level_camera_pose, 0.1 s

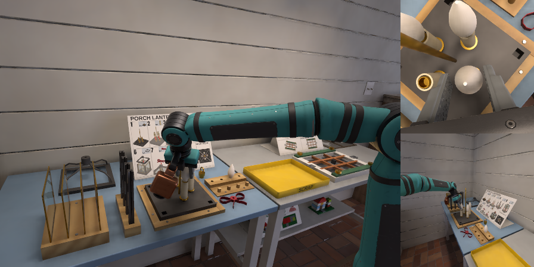R -26 410 760, 11 89 43, 98 -2 -22, 41. Base. Camera 555, 2 31 95, 100 -7 0
R493602440511589543598498478041 B500500500

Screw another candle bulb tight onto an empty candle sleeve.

R494602440486589543594499533041
